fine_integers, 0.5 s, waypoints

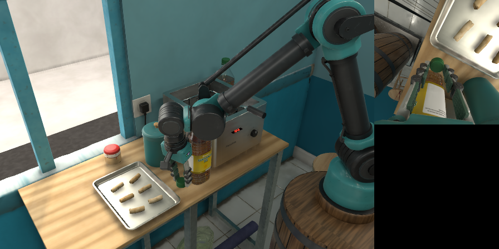R 578 378 62, 4 -16 -99, 96 27 0, 35. Camera -51 856 780, 66 -52 -54, -63 -78 0
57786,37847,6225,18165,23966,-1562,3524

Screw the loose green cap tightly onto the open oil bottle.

57307,39902,18463,11542,27735,-944,15
